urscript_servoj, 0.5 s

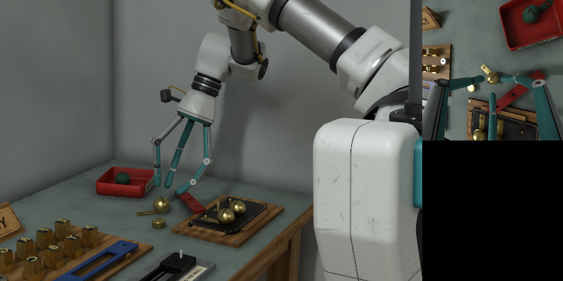R joints 126 0 132 90 68 72 -142, 644 -371 58, 14 37 -92, -33 -86 -39, 40, tips 0 -27 199, 23 13 200, -23 13 199. Torso joints 291. Base. Camera -209 690 534, 56 -79 -27, -81 -58 3
servoj([2.2025, -0.0001, 2.3061, 1.5719, 1.1893, 1.2547, -2.4794])
rq_move(197)
set_thumb([0.000, -0.027, 0.199])
set_index([0.023, 0.013, 0.200])
set_middle([-0.023, 0.013, 0.199])
set_torso([0.291])
set_base([0.000, 0.000, 0.0000])

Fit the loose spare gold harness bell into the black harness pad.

servoj([2.1034, -0.0550, 2.2843, 1.5840, 1.3132, 1.2620, -2.5238])
set_index([0.023, 0.013, 0.199])
